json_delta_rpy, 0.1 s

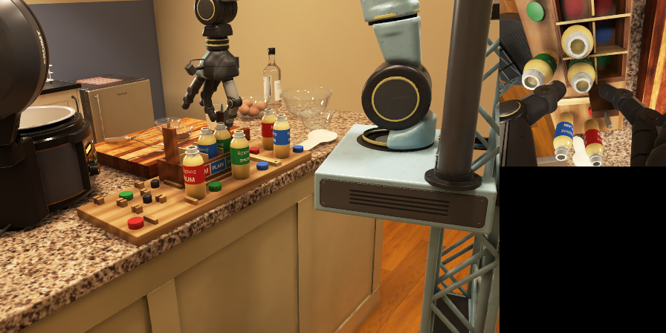R 523 -66 184, 4 -2 -100, 90 -43 5, 44, tips 0 -35 176, 30 124 157, 0 33 178, -30 123 158. Camera -44 982 470, 40 -85 -34, -91 -41 -5

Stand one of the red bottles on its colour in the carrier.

{"arm": {"position": {"x": -2.4, "y": -9.5, "z": 18.7}, "rotation": {"roll": 0.0, "pitch": 0.0, "yaw": -0.5}, "ring": {"ring_x": 0.0, "ring_y": -1.4, "ring_z": 0.6}}}
